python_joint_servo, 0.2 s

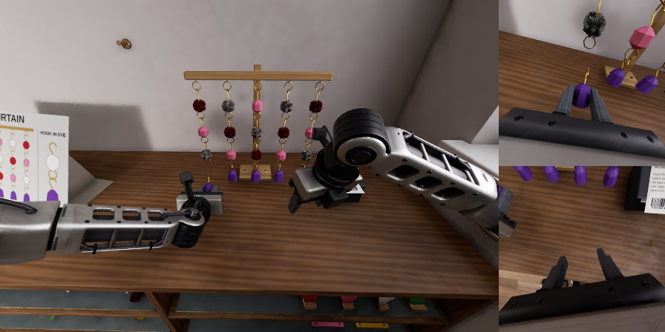R joints 47 60 -38 136 66 -104 -120, 376 -240 930, 34 0 -94, 0 -100 0, 56. L joints 83 9 -120 86 -1 -56 -65, 590 -47 843, 89 -30 -34, -32 -95 0, 29. Torso joints 358. Base. Head -18 35. Camera 124 -27 1248, 78 -25 -58, -31 -95 0
right.servo_j([0.825, 1.046, -0.667, 2.375, 1.154, -1.815, -2.102])
right.gripper.move(0.056)
left.servo_j([1.450, 0.163, -2.092, 1.502, -0.021, -0.978, -1.143])
left.gripper.move(0.029)
torso.move(0.358)
base.move(0.000, 0.000, 0.000)
head.move(-0.313, 0.615)

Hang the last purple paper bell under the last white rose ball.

left.servo_j([1.323, 0.139, -2.094, 1.358, -0.408, -1.045, -0.943])
left.gripper.move(0.026)
